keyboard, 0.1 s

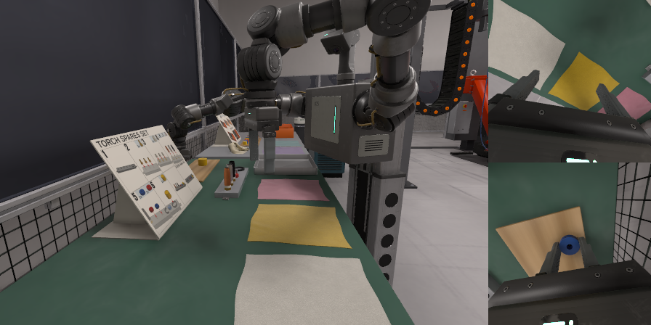R -306 326 1194, 0 100 0, -100 0 10, 36. L 35 133 584, 0 100 0, -22 0 98, 110. Base. Camera 349, -1 23 97, 100 3 0

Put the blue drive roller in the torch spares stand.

R> r6 x36
